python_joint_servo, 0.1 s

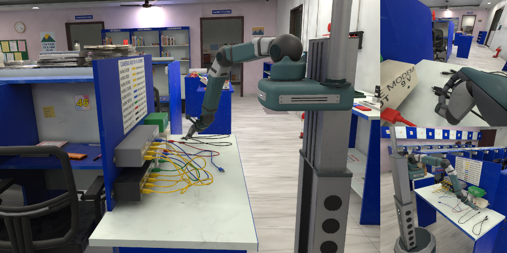R joints 53 88 70 -28 53, 497 -529 38, 62 -2 -79, -5 -100 -1, 2, tips 18 34 106, 18 57 108, 6 45 63. Torso joints 847. Base. Camera 293 1182 546, 10 -97 -24, -100 -9 -3
arm.servo_j([0.932, 1.528, 1.221, -0.487, 0.925])
arm.gripper.move(0.002)
arm.move_thumb(0.018, 0.034, 0.106)
arm.move_index(0.018, 0.057, 0.108)
arm.move_middle(0.006, 0.045, 0.063)
torso.move(0.847)
base.move(0.000, 0.000, 0.000)

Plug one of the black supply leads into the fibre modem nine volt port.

arm.servo_j([0.910, 1.547, 1.155, -0.403, 0.891])
arm.gripper.move(0.000)
arm.move_thumb(0.018, 0.038, 0.105)
arm.move_index(0.019, 0.052, 0.106)
